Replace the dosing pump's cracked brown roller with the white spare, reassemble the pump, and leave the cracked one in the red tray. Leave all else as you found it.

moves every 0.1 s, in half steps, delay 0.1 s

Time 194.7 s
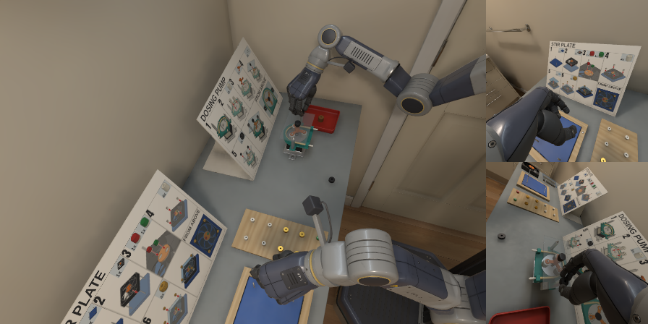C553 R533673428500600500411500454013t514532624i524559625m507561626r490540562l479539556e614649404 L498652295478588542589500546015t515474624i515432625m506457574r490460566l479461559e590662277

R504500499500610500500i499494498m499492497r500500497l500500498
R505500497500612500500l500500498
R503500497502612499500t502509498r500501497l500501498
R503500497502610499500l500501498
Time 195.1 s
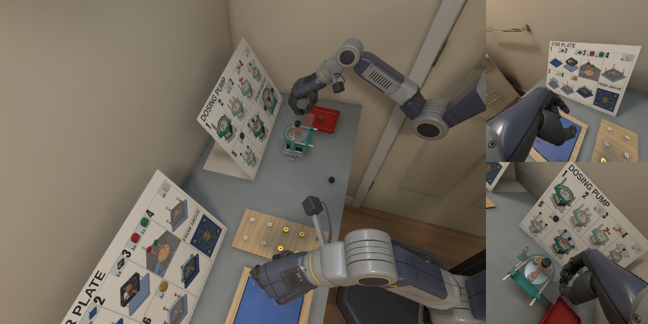C553 R533673428500600499403500525012t514534624i524560626m506561626r490540559l479540554e620656393 L498652295478588542589500546015t515474624i515432625m506457574r490460566l479461559e590662277

R505500497501610498500
R503500497499612498500t502508498m500491496r499501499l500501498
R503500497501612498500t501507498i498491497
R503500497501612498500
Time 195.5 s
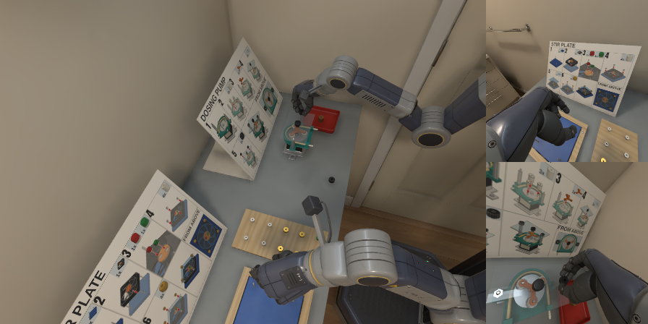C553 R533673428499600499452500588012t516534624i524561626m506561626r490541557l478541551e616657386 L498652295478588542589500546015t515474624i515432625m506457574r490460566l479461559e590662277

R503500497499612498500r500501499
R503498497499612498500
R503498497499612496500
R503498497499612496500t499510497i499493498m500494498r500501499
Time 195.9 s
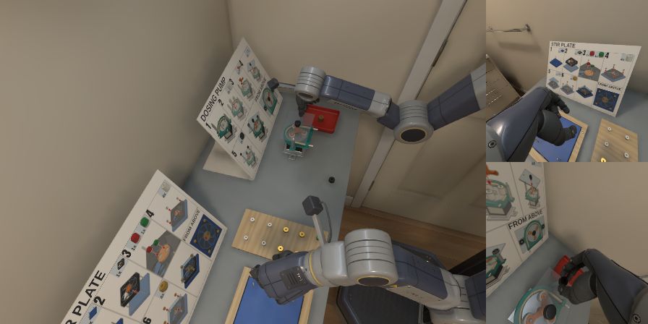C553 R533673429498600500543501590012t516532624i524559625m506559625r490542556l478541551e595645385 L498652295477588542589500546015t515474624i515432625m506457574r490460566l479461559e590662277

R503498495499604498500
R503498495499564498500
R503498495499522498500
hold
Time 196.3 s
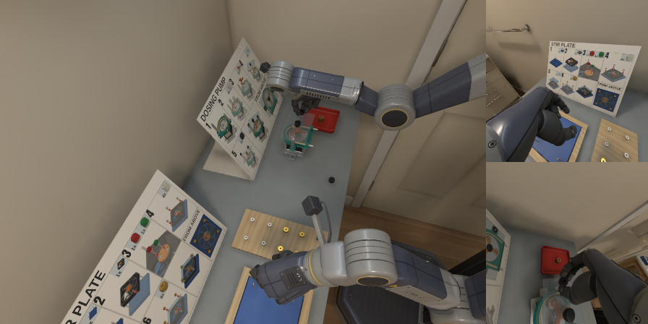C553 R533673428500600500581500559012t515532624i524558625m507559626r490543556l478541551e584633385 L498652295478588542589500546015t515474624i515432625m506457574r490460566l479461559e590662277

hold
R504498499500500500500
hold
hold
hold
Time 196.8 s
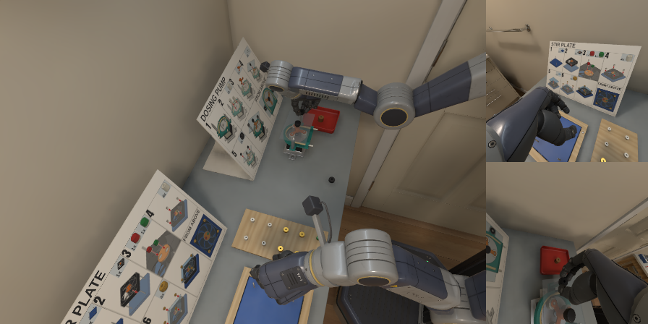C553 R533673429500600501582500558012t515531624i524558625m507559625r490543556l478541551e584633385 L498652295478588542589500546015t515474624i515432625m506457574r490460566l479461559e590662277

R503498495500494500500t501510498i499496499m499495498
R503498495498488501500t500504499i499498499m500498499
R503498495498472501500t500499500i500501500m500501500
R503498495500454500500t499498500i500501500m500502500
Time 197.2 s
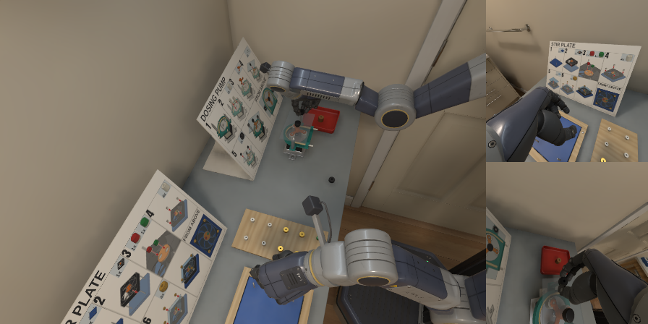C553 R533673428500600500578500563013t516531625i525559626m507559626r490543556l478541551e584634385 L498652295478588542589500546015t515474624i515432625m506457574r490460566l479461559e590662277

R503498495500428500500t499497500i500502500m500503500
R501500498500406500500t499496500i500503500m500504500
R501500498500396500500t500498500i500502499
R504498499500396500500
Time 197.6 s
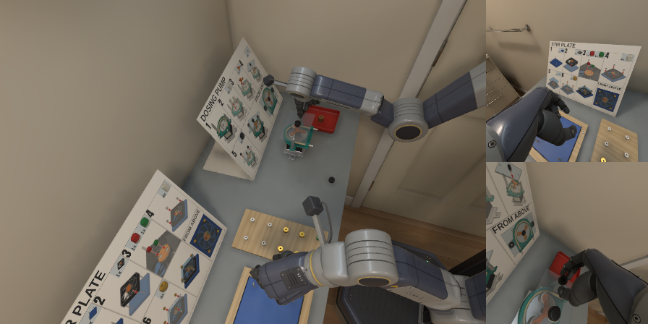C553 R533673428500600500531500595021t515527625i525563626m507563626r490543556l478541551e595645384 L498652295478588543589500546015t515474624i515432625m506457574r490460566l479461559e590662277

R504498499500396500500
R502500499500394500500
R502500499500394500500i499500500
R502498499501396502500
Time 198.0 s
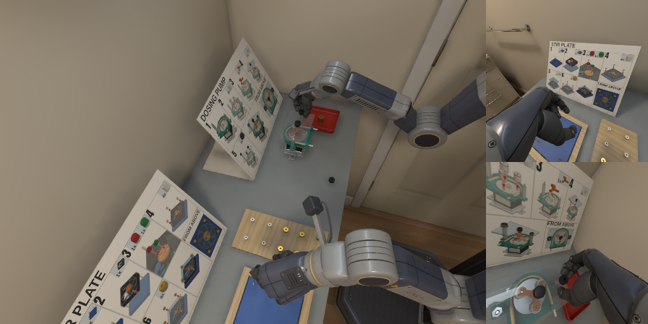C553 R534673428501600499446501584022t515527625i525564625m507564626r490543556l478541551e615657385 L498652295478588542589500546015t515474624i515432625m506457574r490460566l479461559e590662277

R502498499501396502500i500499500
R502500499500396500500
R502500499500396500500
R502498499501394502500
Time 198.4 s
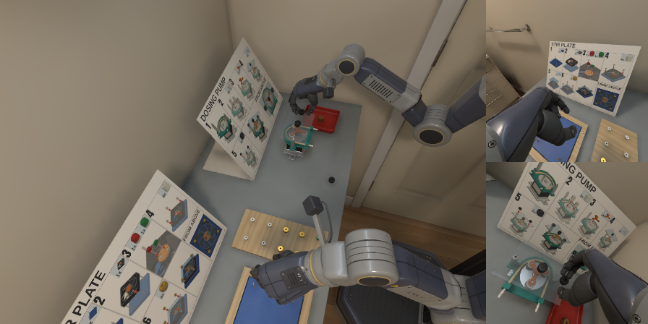C553 R534673428501600500405501532022t515527625i525563625m507564626r490543556l478541551e619657388 L498652295477588542589500546015t515474624i515432625m506457574r490460566l479461559e590662277

R502498499501394502500
R502498499500394500500
R502498499500394500500
R499498498498394501500
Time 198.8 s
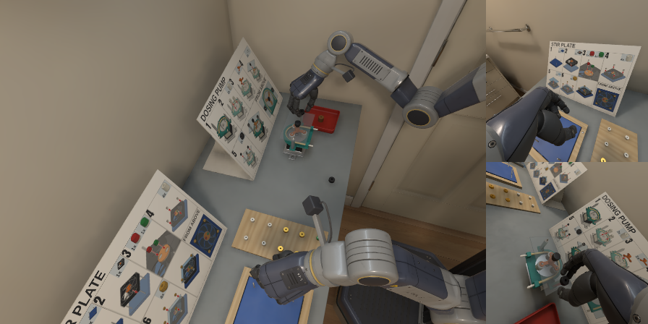C553 R534673428501600501416501446022t515527625i525563625m507564626r490543556l478541551e612648404 L498652295477588542589500546015t515474624i515432625m506457574r490460566l479461559e590662277

R499498498498396501500
R499496498501398502500i500502500m500502500r500499501l500499501
R501498498501406502500t500501500i499502500m500501500r500499502l501497503
R501498498500414500500r500498506l501498505
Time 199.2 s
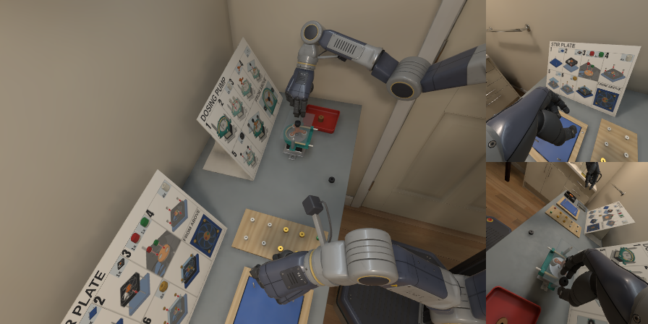C553 R533673428500600500475500403023t515527625i525565625m507565626r490542557l478540552e599630414 L498652295477588542589500546015t515474624i515432625m506457574r490460566l479461559e590662277

R501500498500434500500r500499504
R503498497500466500500
Rr500500502l500501503
R504500499
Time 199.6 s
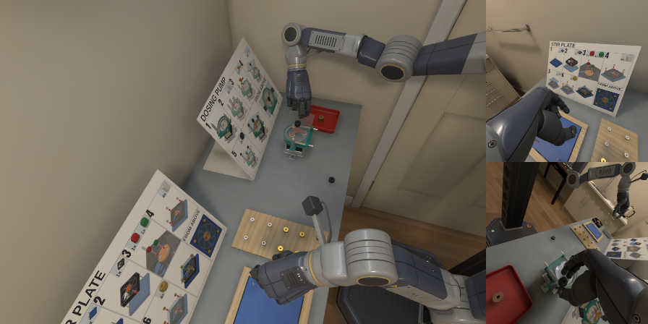C553 R533673428500600500506500400022t515528625i524565625m507565626r490541561l479539556e591620415 L498652295478588542589500546015t515474624i515432625m506457574r490460566l479461559e590662277

Rr500500502l500500503
Rr500500502
Rt500506500i500496501m500494500r500499503
R503498497500502500500
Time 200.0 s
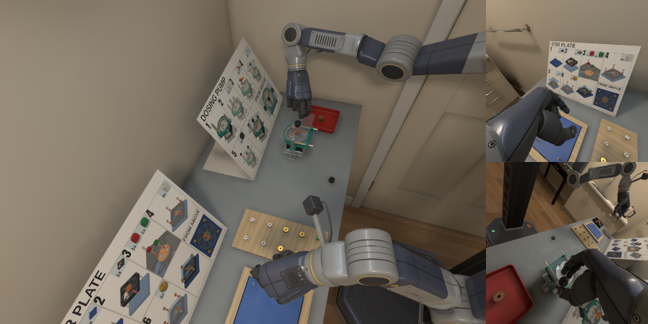C553 R533673428500600500506500400020t515529625i524565626m507564626r490540564l478539559e591620415 L498652295478588542589500546015t515474624i515432625m506457574r490460566l479461559e590662277

R503498497500504500500t500506500i500495500m500494500
R503498497500506500500t500500499i500492499
R503498497500512500500m500499499
R504498499500520500500t501505499i500499500m500497499
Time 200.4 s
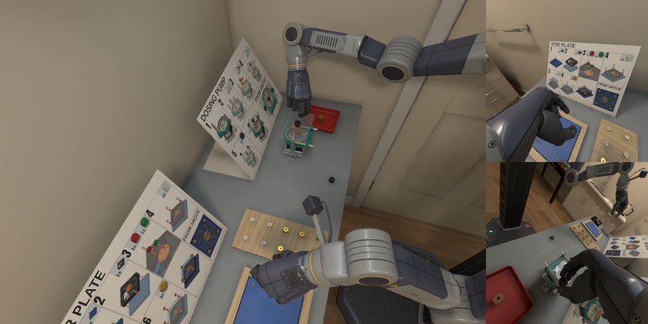C553 R533673428500600500500500400014t514529625i524558626m507560626r490540566l478539559e593622415 L498652295477588542589500546015t515474624i515432625m506457574r490460566l479461559e590662277

R504498499500534500500t501511498i499499499m499496498r500501499
R504498499500550500500t502513497i499498498m499494498r500500497l501500497
R504500499501570502500i499496498
R503500497501590502500t502512497r500500497
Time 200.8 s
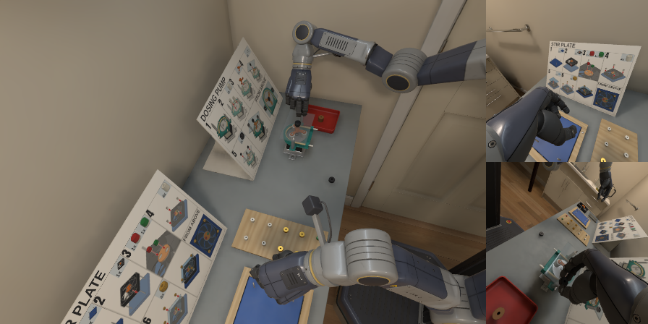C553 R533673428500600500464500407012t514532625i524559625m506560626r490540563l479539557e601634413 L498652295478588542589500546015t515474624i515432625m506457574r490460566l479461559e590662277

R503498497500604500500t502512497i499495499m500493497r500500497l501500498e567584455
R503498497499610498500t502513497r500500497l500500498
R503500497500612500500t502513496i499494498m500492496r500500497l500500498
R503500497500612500500r500500497l500500498
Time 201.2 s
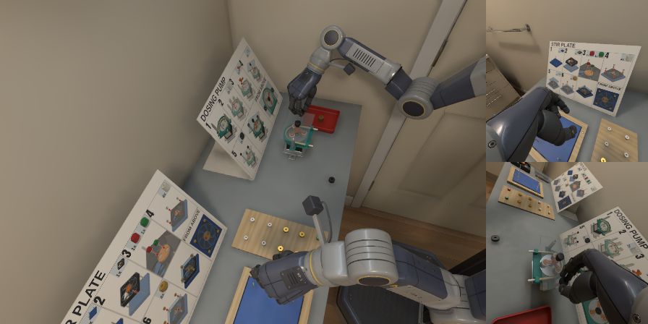C553 R533673428500600500412500452012t514533625i524559626m506560626r490540560l479539555e612647405 L498652295478588542589500546015t515474624i515432625m506457574r490460566l479461559e590662277

R505500497500610500500l500501498
R503500495500610500500
R503500495502612499500t503511497i498492498m500491497r499501499l500501498
R503500495501612498500
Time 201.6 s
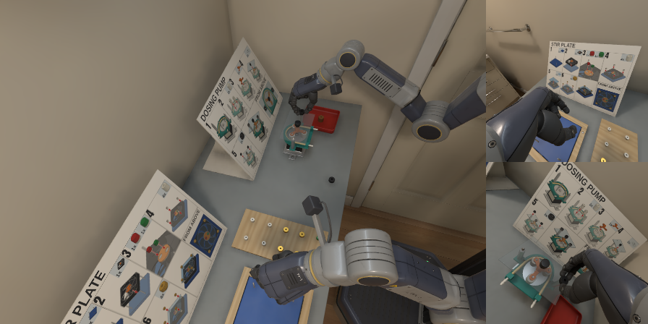C553 R533673428500600499405500532011t514534624i525560626m506561626r491540558l479540552e620657391 L498652295478588542589500546015t515474624i515432625m506457574r490460566l479461559e590662277

R503500495499610498500m499490496r500501499l500501499
R503500495499610498500
R501500496501612498500i498491497r500502499
R501500498501612498500
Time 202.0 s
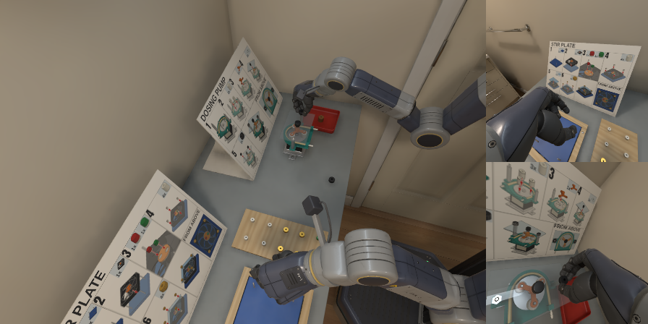C553 R533673428499600499470500595011t516534624i525561626m506559626r490541557l478541551e612655385 L498652295477588542589500546015t515474624i515432625m506457574r490460566l479461559e590662277

R501498498501612498500
R501498498499612498500
R501498498499610498500t500512497m500494498r500501499
R502498499499610498500
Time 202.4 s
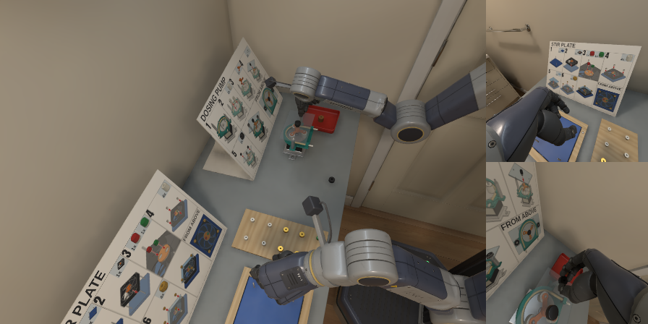C553 R533673428499600500541501591011t516533625i525560626m506558625r490542556l478541551e598647384 L498652295477588542589500546015t515474624i515432625m506457574r490460566l479461559e590662277

R503498497500590500500
R503498497502546499500
hold
hold
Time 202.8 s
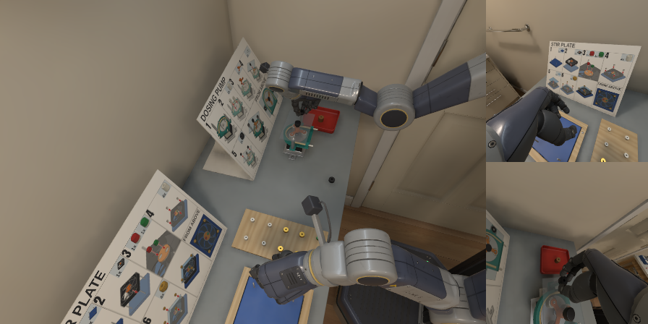C553 R533673428500600500581499559011t515533625i525560626m506558626r490543556l478541551e584633385 L498652295478588542589500546015t515474624i515432625m506457574r490460566l479461559e590662277

hold
R504498499500500500500
hold
hold
hold
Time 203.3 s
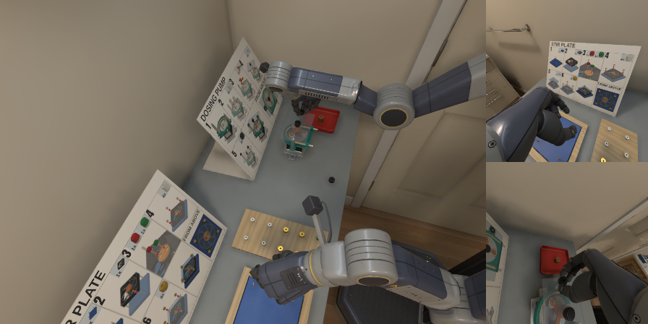C553 R533673428500600500581499558011t515533625i525560626m506558626r490543556l478541551e583633385 L498652295478588542589500546015t515474624i515432625m506457574r490460566l479461559e590662277

R504498499500494500500t500508497i498494498m500497498
R504500499498488501500t500502500i500499500m500499500
R503500497499472502500t500499500i500501500m500501500
R503500497501454502500t500498500i500502500m500502500
R504500499500428500500t500497500i500503500m500504500
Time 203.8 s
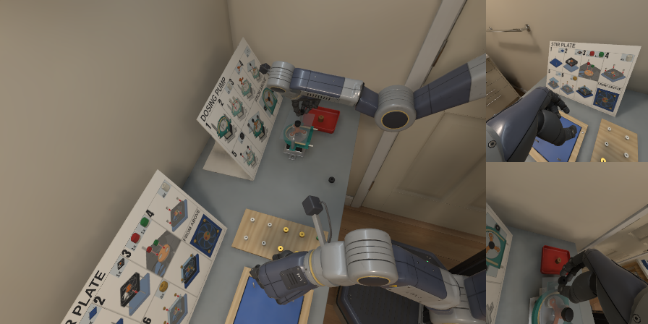C553 R533673428500600500576500566013t516532625i525561626m506559626r490543556l478541551e585636384 L498652295478588542589500546015t515474624i515432625m506457574r490460566l479461559e590662277

R502500501500408500500t500495500i500504500m500506500r500499501l500500501
R502500499500398500500t500497500i499504499r500498504l500500503
R504500499500394500500t499499499i499502499l500499503
R504498499501394502500r500499506l501498505
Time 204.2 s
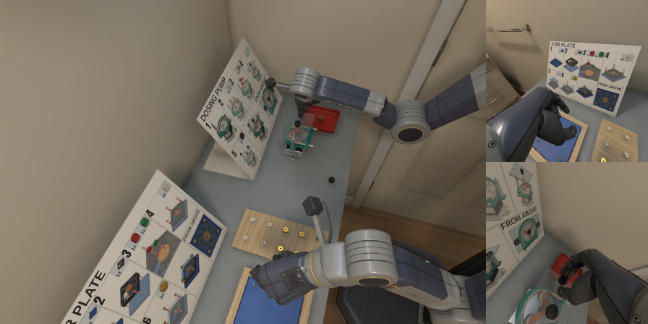C553 R533673428500600500522500597023t516527625i525565626m506565626r490542557l478541552e599649384 L498652295478588543589500546015t515474624i515432625m506457574r490460566l479461559e590662277

R502498499501396502500i499499500r500499505l500499503
R502500499500396500500m501500499r500500504l500500503
R502500501500396500500r500500502l500500502
R502500501500396500500r500500502
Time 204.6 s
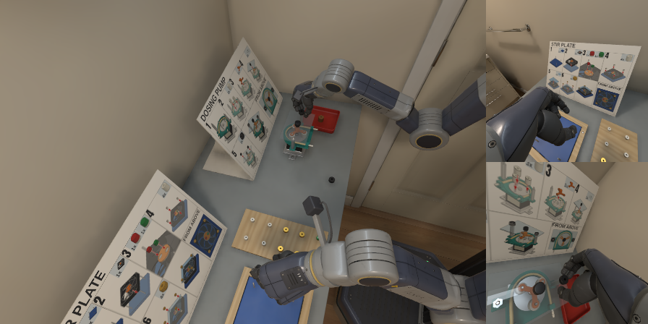C553 R534673428500600500446501584023t515528624i524566625m506565626r490540564l478540557e615657385 L498652295478588542589500546015t515474624i515432625m506457574r490460566l479461559e590662277

R502498501500394500500
R502498501501394502500l501500501
R502498501501396502500
R502500499498396501500
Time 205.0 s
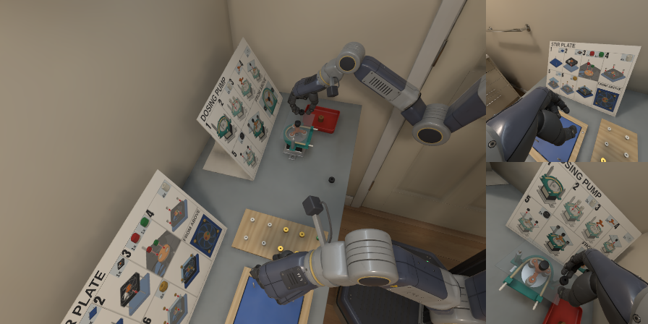C553 R534673428500600501401500512023t515528624i523565625m507566625r490540566l479540559e618656393 L498652295477588542589500546015t515474624i515432625m506457574r490460566l479461559e590662277

R500500500498394499500
R500498500500394500500l500499501
R502498499500394500500
R502498499500396500500
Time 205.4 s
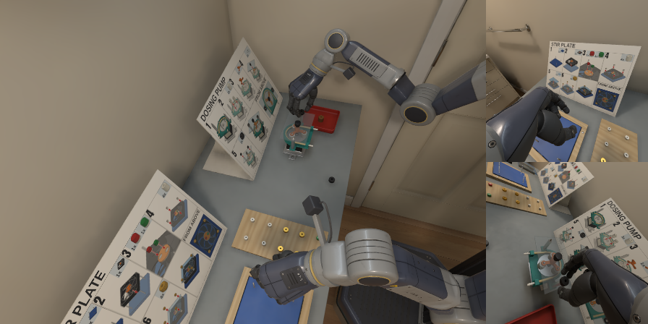C553 R533674428500600500421501438023t515528624i523565625m507566625r490540566l479539560e609644407 L498652295477588542589500546015t515474624i515432625m506457574r490460566l479461559e590662277

R500496500500398500500
R499496498498406501500
R501498498498414501500
R503500497501434502500
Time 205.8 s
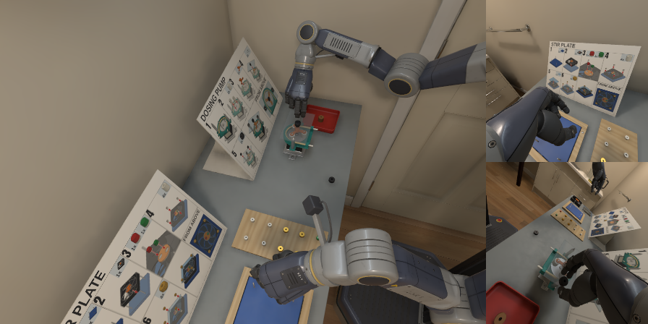C553 R533673428500600500483500401023t515528624i523565625m507566625r490540566l479539560e595625415 L498652295477588542589500546015t515474624i515432625m506457574r490460566l479461559e590662277

R503500497501466502500
hold
hold
hold
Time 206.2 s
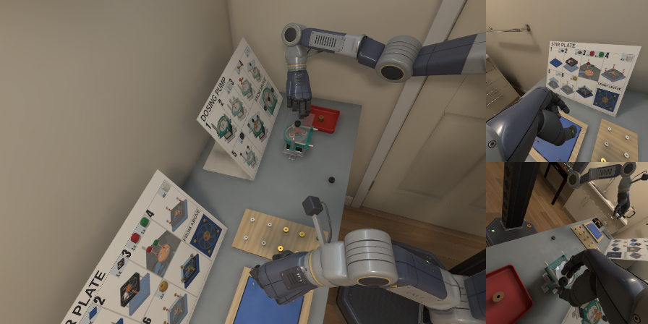C553 R533673428500600500506500400023t515528624i523565625m507566625r490540566l479539560e591620415 L498652295477588542589500546015t515474624i515432625m506457574r490460566l479461559e590662277

R501498498500502500500t500505500i500495500m500495500
R501498498500504500500
R503498497500506500500i500495500m500495500
R503498497500510500500t500499500i500495500m500495500
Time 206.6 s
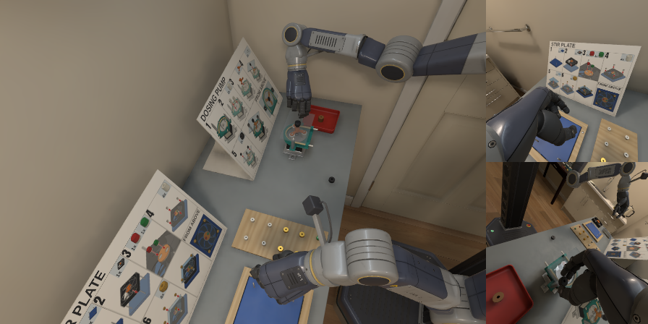C553 R533673428500600500504500400016t515531625i523561626m507561625r490540566l479539560e592621415 L498652295478588542589500546015t515474624i515432625m506457574r490460566l479461559e590662277

R504498499500516500500i500499500m500498500
R504498499500526500500t501506498i500498499l500500499
R504500499500544500500t501512497i499497498m499498498r500500498l500501498
R504500499500560500500t502514496i499495498m499495497r500500497l501500497
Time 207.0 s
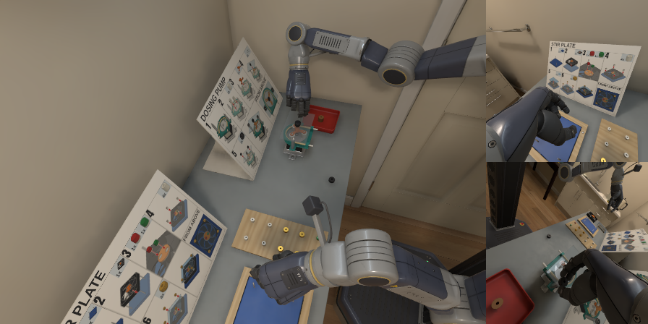C553 R533673428500600500488500401015t514530624i524560625m507560626r490540566l479539559e597628415 L498652295478588542589500546015t515474624i515432625m506457574r490460566l479461559e590662277

R504500499500582500500t502511498i499496499m499496498l501501497
R503498497502600499500t503507498i500497499r500500497
R503498497500610500500t503508499i499496499r500500497l500500498
R503500497500612500500t503509498l500500498
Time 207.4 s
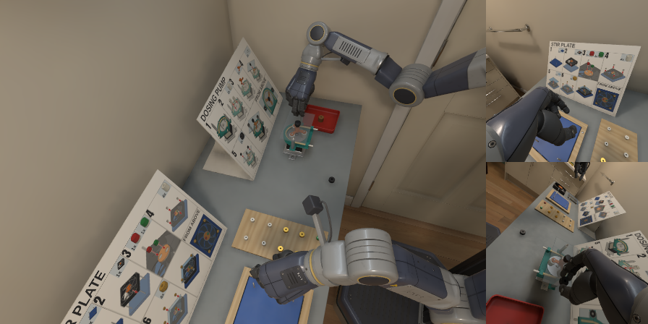C553 R533673428500600500438500422013t514532624i524560625m506560625r490540562l479540556e606642409 L498652295478588542589500546015t515474624i515432625m506457574r490460566l479461559e590662277

R503500497500612500500t503510497i499495498m500495497r500500497l500500498
R503500497500610500500i499494498m500494497l500501498
R503500497500610500500r500501497l500501498
R503500497502610499500l500501498
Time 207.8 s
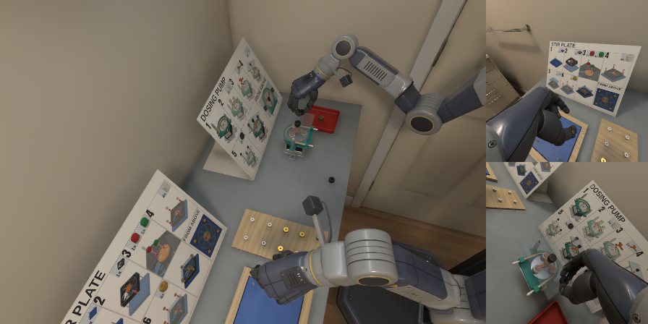C553 R533673428500600499400500504012t514534624i524561625m506561625r491540559l479540553e619656391 L498652295478588542589500546015t515474624i515432625m506457574r490460566l479461559e590662277

R503498497501612498500i499493498l500501498
R503500497501612498500t502508498r499501499
R503500497502610499500e466490490
R501498498502610499500
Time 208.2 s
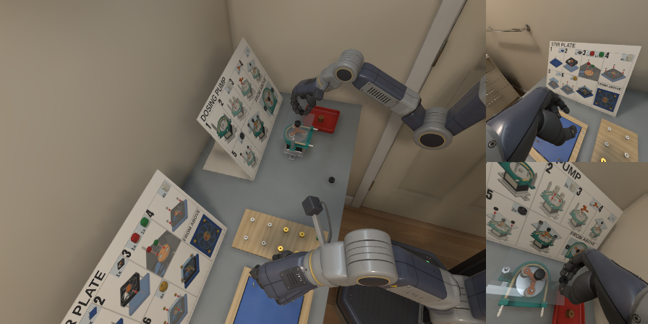C553 R533674428500600499435500576012t515534624i525561626m506561625r490542557l478541551e616657385 L498652295478588542589500546015t515474624i515432625m506457574r490460566l479461559e590662277

R501500498501612498500t501507498i498491497r500501499
R501500498499612498500
R501498498499612498500
R501498498499612498500
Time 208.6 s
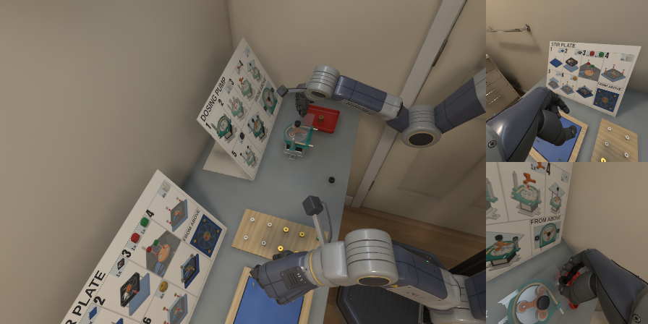C553 R533674428499600500513500599012t515533624i524560625m506560624r490542556l478541551e600649384 L498652295477588542589500546015t515474624i515432625m506457574r490460566l479461559e590662277

R503498497499612498500t500509498i498493498m500496499
R503498497500602500500
R503498497502564499500
hold
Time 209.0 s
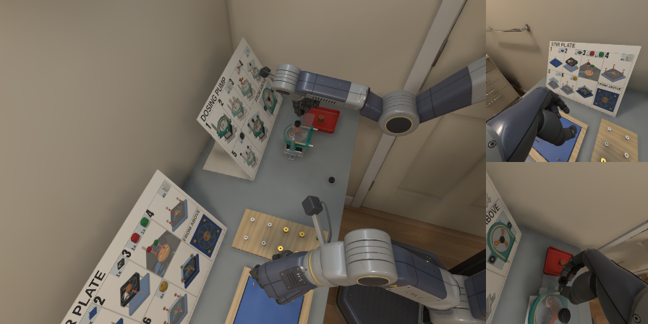C553 R533674428500600500574500567012t515532624i524560625m506559625r490543556l478541551e586636384 L498652295478588542589500546015t515474624i515432625m506457574r490460566l479461559e590662277

hold
hold
R504498499500500500500
hold
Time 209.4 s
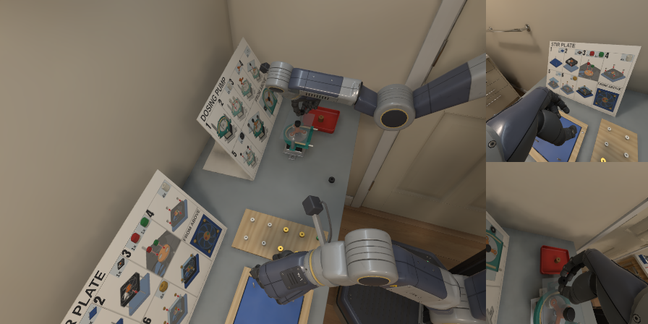C553 R533673428500600501581499559012t515532624i524560625m506559625r490543556l478541551e583633384 L498652295478588542589500546015t515474624i515432625m506457574r490460566l479461559e590662277

hold
hold
R503498497499494502500t500509497m500498499
R503500497498488501500t500504499i499497499m500499499
R504500499498474501500t500499500i500501500m500501500
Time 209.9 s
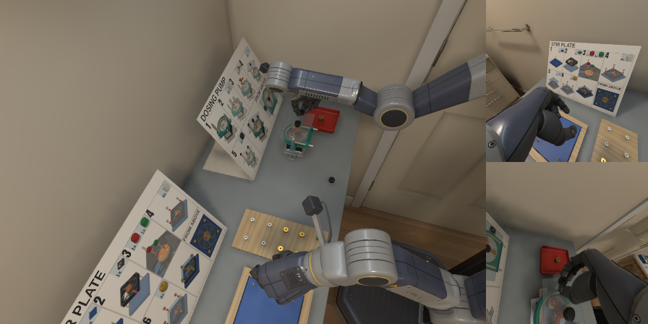C553 R533673428500600501580500560012t515532624i524560626m506559625r490543556l478541551e584634384 L498652295478588542589500546015t515474624i515432625m506457574r490460566l479461559e590662277

R504498499498456501500t500498500i500502500m500502500
R504500499501428502500t500497500i500503500m500503500
R502500499501406502500t500496500i500503500m500504500
R502500499500396500500t500497500
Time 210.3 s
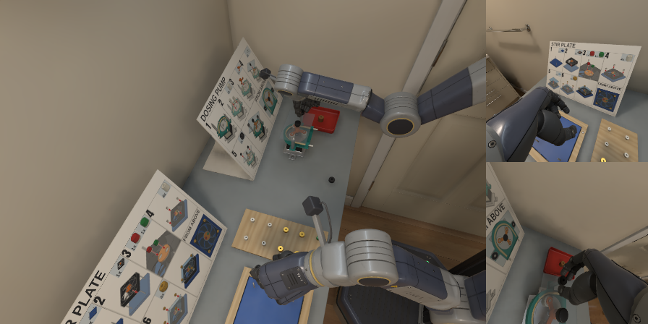C553 R533674428500600500549500587018t515530625i524564626m506562625r490543556l478541551e595646383 L498652295478588542589500546015t515474624i515432625m506457574r490460566l479461559e590662277

R502498499500394500500r500500501l500500501
R502500499500394500500m500501501r500500503l500500503
R502500499500396500500t500501500m500501501r500499503l500499503
R504498499500396500500r500498507l501498505
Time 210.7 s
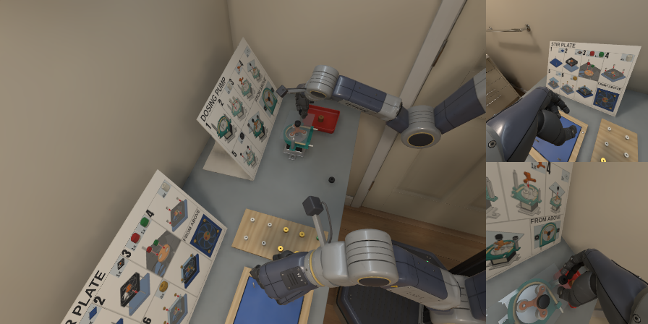C553 R533674428500600500473501596022t515527624i524565626m506564625r490542558l478541553e612656384 L498652295478588542589500546015t515474624i515432625m506457574r490460566l479461559e590662277

R504498499501396502500m500501500
R502500501501396502500r500499505l500500503
R502500501500394500500l500500502
R501498502500394500500
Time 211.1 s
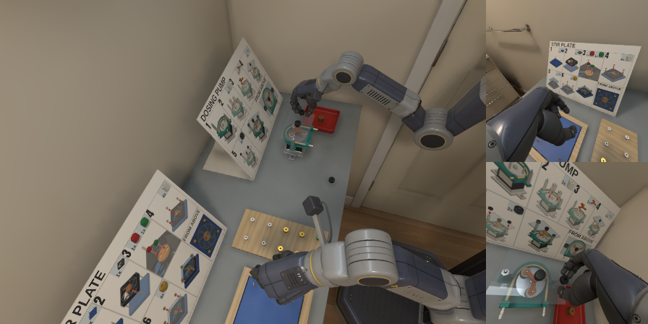C553 R534674428500600500418500558022t515528625i524565626m506566626r490540564l479540557e619658386 L498652295478588542589500546015t515474624i515432625m506457574r490460566l479461559e590662277

R501498502500396500500
R502498499498396501500l501500501
R502498499498394501500
R502498499500394500500r500500501
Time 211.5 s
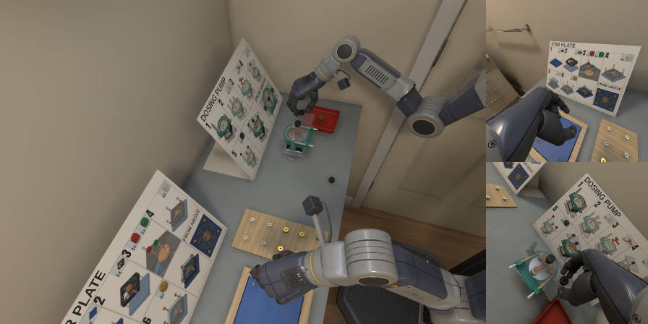C553 R533674428500600500403500474022t515528625i524565626m506566625r490540565l479539559e614651400 L498652295477588542589500546015t515474624i515432625m506457574r490460566l479461559e590662277

R502498499500394500500
R499498498498394501500
R499498498498398501500
R501498498500406500500
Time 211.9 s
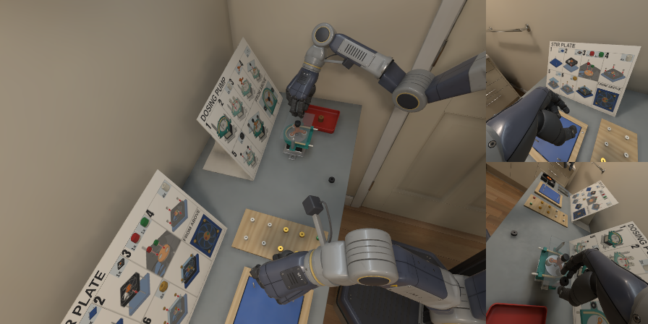C553 R533674428500600500451500413022t515528625i524565626m506566625r490540566l479539559e602635412 L498652295477588542589500546015t515474624i515432625m506457574r490460566l479461559e590662277

R501498498501414502500
R501498498501434502500
R503498497500468500500
hold
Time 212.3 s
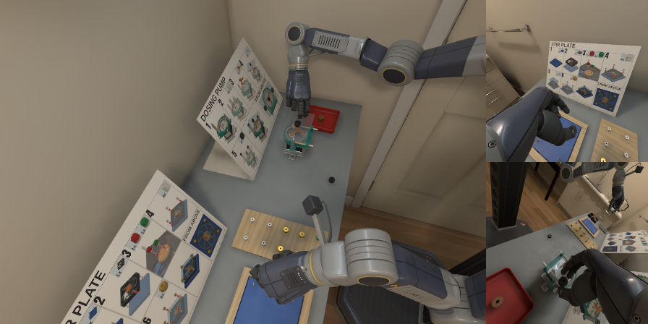C553 R533673428500600500501500400022t515528625i524565626m506566625r490540566l479539559e592622415 L498652295477588542589500546015t515474624i515432625m506457574r490460566l479461559e590662277

R504500499
R504500499500500500500
hold
R501498498
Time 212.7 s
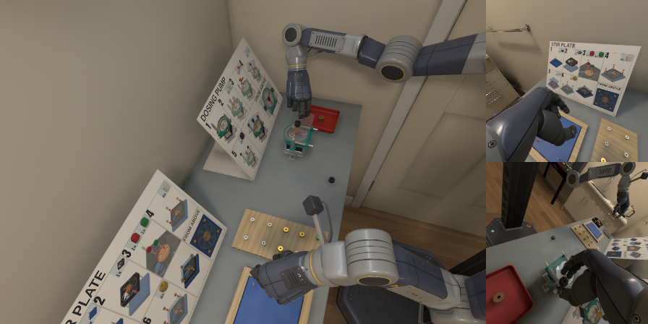C553 R533674428500600500505500400022t515528625i524565626m506566625r490540566l479539559e591620415 L499652295477588542589500546015t515474624i515432625m506457574r490460566l479461559e590662277

hold
hold
Rt500505500i499493500m500495500
R503498497500502500500
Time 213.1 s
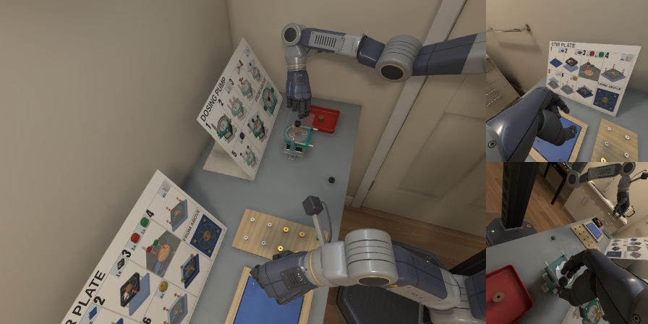C553 R533673428500600500505500400020t515529625i524564626m506564625r490540566l479539559e591620415 L498652295477588542589500546015t515474624i515432625m506457574r490460566l479461559e590662277

R503498497500506500500t500505500i500493500m500495500
R503498497500510500500t500500499i500495500m500495500
R503498497500516500500i500498499m500495500
R504500499501526502500t500505499i499496499m500499499
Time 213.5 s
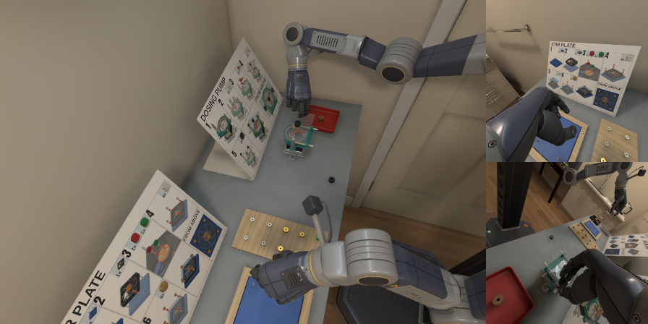C553 R533673428500600500500500400014t515530625i524559627m506559626r490540566l479539559e592622415 L498652295477588542589500546015t515474624i515432625m506457574r490460566l479461559e590662277

R504500499501544502500t501512498i499494498m500498498r500500498l500500499
R504498499500560500500t502518495i499492497m500495496r500500497l500500497
R504500499500582500500t503519494i498491496m500492496r500500497
R504500499500600500500i498491497r500500497l501500497
